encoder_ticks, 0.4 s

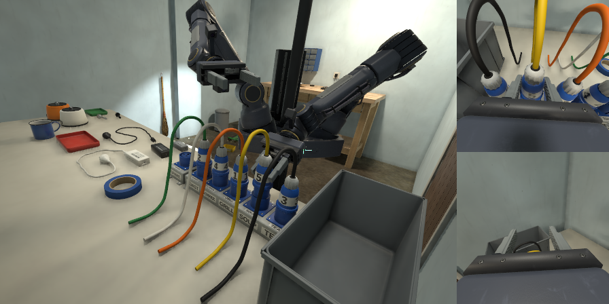R joints 78 18 67 114 96 29 40, 551 -260 381, 88 47 -10, 47 -88 -6, 68. L joints -14 62 28 101 29 -33 116, 535 -181 156, 65 -57 -50, -66 -75 0, 44. Torso joints 536. Camera 1033 -274 432, -91 0 -41, -3 100 6
2930,2255,2807,3343,3137,2377,2501,68,1884,2748,2365,3193,2379,1669,3363,44,536

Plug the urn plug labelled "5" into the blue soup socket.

2930,2255,2807,3343,3137,2377,2501,68,1890,2761,2367,3193,2364,1659,3367,35,536
